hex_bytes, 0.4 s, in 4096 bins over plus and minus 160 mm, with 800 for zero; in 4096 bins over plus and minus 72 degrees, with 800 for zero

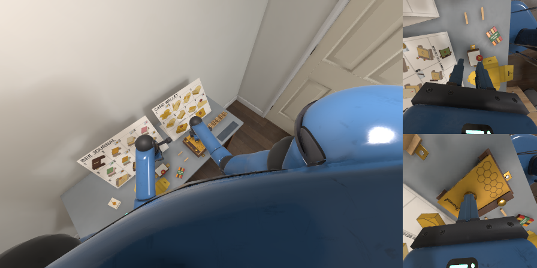R -32 877 416, 0 100 0, 27 0 -96, 0. L -234 735 243, 0 100 9, 38 8 -92, 30. Base. Camera 951, 0 89 46, 100 0 0

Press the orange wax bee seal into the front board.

7FB80883A800800800FF0800800800800800800AEF800800800
